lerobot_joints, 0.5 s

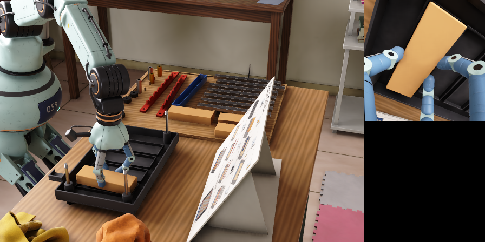R joints 39 53 54 2 66 -132, 478 -431 838, -6 -5 -100, -4 100 -5, 44, tips 0 -40 146, 17 18 143, -18 18 143. Torso joints 211. Base. Camera 1011 -1388 1585, -29 82 -48, 94 33 -1
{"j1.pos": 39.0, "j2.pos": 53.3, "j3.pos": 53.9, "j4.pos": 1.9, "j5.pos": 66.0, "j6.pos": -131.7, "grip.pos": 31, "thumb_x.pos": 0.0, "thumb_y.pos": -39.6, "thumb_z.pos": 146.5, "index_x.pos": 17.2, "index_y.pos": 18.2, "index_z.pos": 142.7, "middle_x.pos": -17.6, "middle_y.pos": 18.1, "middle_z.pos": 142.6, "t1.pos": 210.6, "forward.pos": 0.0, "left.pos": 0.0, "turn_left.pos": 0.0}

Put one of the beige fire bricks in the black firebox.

{"j1.pos": 39.8, "j2.pos": 51.8, "j3.pos": 58.5, "j4.pos": 4.7, "j5.pos": 60.6, "j6.pos": -133.8, "grip.pos": 20, "thumb_x.pos": 0.0, "thumb_y.pos": -16.8, "thumb_z.pos": 139.0, "index_x.pos": 8.7, "index_y.pos": 5.1, "index_z.pos": 137.0, "middle_x.pos": -9.1, "middle_y.pos": 5.0, "middle_z.pos": 136.9, "t1.pos": 210.6, "forward.pos": -0.2, "left.pos": 0.0, "turn_left.pos": 0.0}
